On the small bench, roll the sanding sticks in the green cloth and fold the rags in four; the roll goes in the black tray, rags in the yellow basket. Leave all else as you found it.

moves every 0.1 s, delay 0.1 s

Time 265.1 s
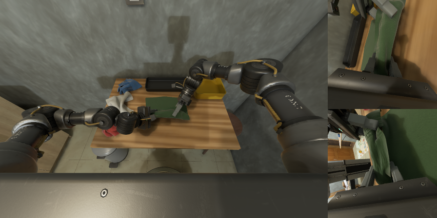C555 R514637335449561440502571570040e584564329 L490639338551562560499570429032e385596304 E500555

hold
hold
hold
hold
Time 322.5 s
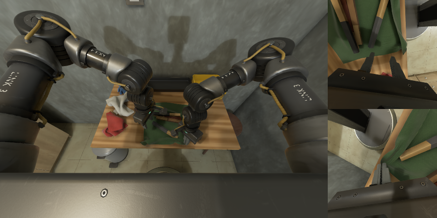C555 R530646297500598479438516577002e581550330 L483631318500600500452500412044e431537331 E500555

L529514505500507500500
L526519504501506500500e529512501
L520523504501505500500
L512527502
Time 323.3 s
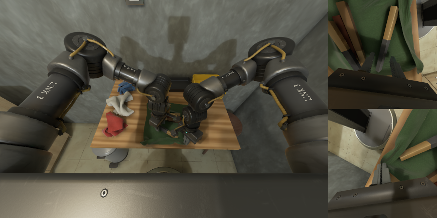C555 R530646297500598479438516577002e581550330 L496647321500600500443500418044e444550332 E500555

L500507500
L500504499
hold
L500500500
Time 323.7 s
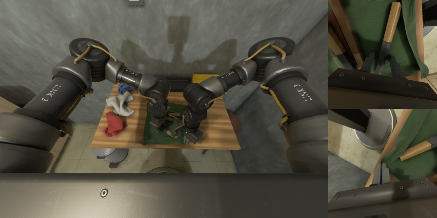C555 R530646297500598479438516577002e581550330 L496650321500600500443500418044e444551332 E500555

L500499500500501500488
hold
hold
hold
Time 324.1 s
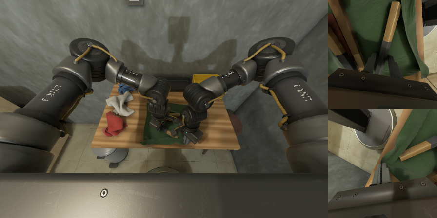C555 R530646297500598479438516577002e581550330 L496650321500600500442500418032e444551332 E500555

L500500500500500500488
hold
hold
hold
L500500500500500500490
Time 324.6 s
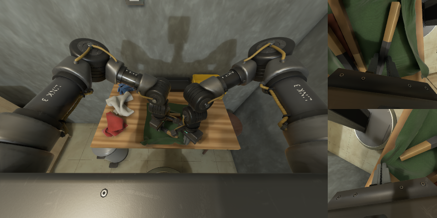C555 R530646297500598479438516577002e581550330 L496650321500600500442500418023e444551332 E500555

L500500500500500500490
L500500500500500500490
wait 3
L499498500
L498495501
L496491503
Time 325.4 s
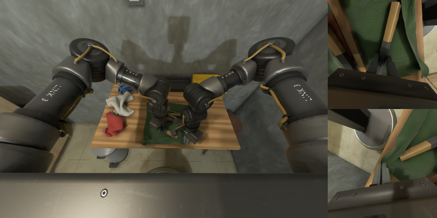C555 R530646297500598479438516577002e581550330 L495650321500600500442500418022e444551332 E500555

L495488504
L493485504
L493485505
L493486505
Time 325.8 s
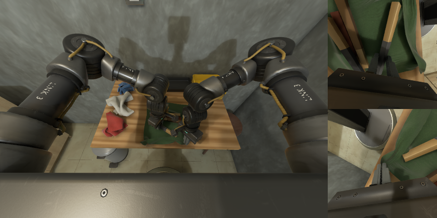C555 R530646297499598480438516577002e581550330 L494646322500600500442500418022e441548332 E500555

L495488503500500500493
L496491503500500500492
L497494503500499500492
L497497502
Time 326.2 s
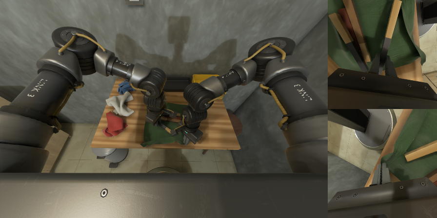C555 R530646297499598480438515577002e581550330 L492641323500600500442500418015e438544332 E500555

hold
hold
L499500500
hold
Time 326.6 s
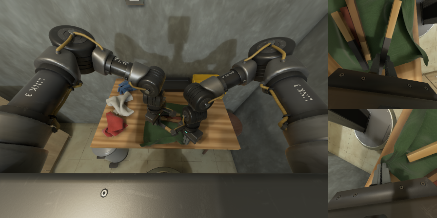C555 R530646297499598480438515577002e581550330 L491640324501600500443500418014e438543332 E500555

hold
hold
hold
hold
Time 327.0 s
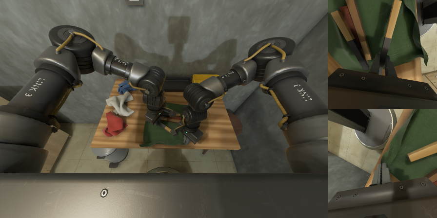C555 R530646297500598479438516577002e581550330 L491640324500600500443500418014e437543332 E500555

hold
hold
hold
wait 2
R500500500500500500538 L497499500500499500500
